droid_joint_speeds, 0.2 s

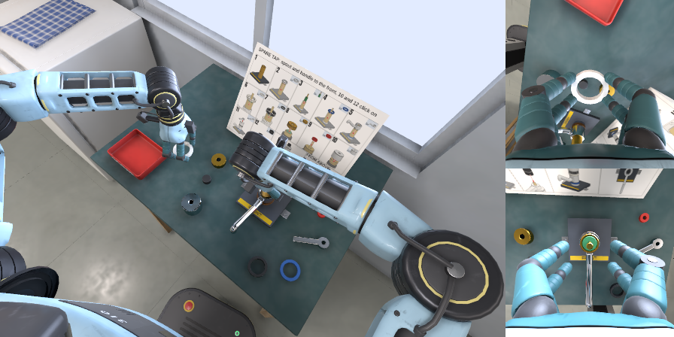R joints 105 18 -107 100 -97 77 3, 493 -23 154, 31 -7 -95, -19 -98 1, 56, tips 18 -36 131, 19 36 131, -19 36 131, -19 -36 131. L joints 105 50 -111 99 -82 79 61, 491 230 132, 0 -1 -100, 97 25 0, 37, tips 19 27 131, 19 -26 131, -19 -27 131, -19 26 131. Torso joints 719. Base. Camera 193 -96 757, 46 17 -87, 43 -90 5

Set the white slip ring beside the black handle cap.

[-0.16, -0.07, -0.15, -0.05, -0.18, -0.16, 0.10, 0.50, 0.000, 0.000, 0.000, 0.000, 0.000, 0.000, 0.000, 0.000, 0.000, 0.000, 0.000, 0.000, -0.40, -0.06, -0.15, -0.14, -0.28, -0.43, -0.04, 0.79, 0.000, 0.000, 0.000, 0.000, 0.000, 0.000, 0.000, 0.000, 0.000, 0.000, 0.000, 0.000, 0.001, 0.000, 0.000, 0.00]
